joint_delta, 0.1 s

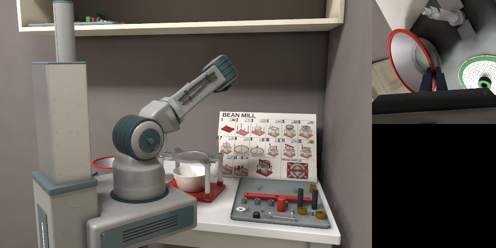R joints -3 62 64 135 54 -24 -29, 227 423 68, -12 59 -80, 16 -78 -60, 7. Torso joints 489. Base. Camera -402 -861 495, 58 80 -17, 81 -59 0

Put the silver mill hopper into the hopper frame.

R502474506503522515499493 B500500500
